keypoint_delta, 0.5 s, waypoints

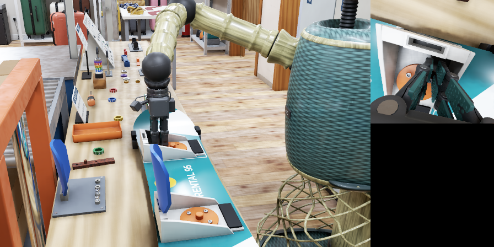R -77 526 1102, 1 100 0, -19 0 98, 9. Base. Camera 600, 0 39 92, 100 0 0

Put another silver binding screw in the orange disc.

R502503500498501508501501490 B500500500
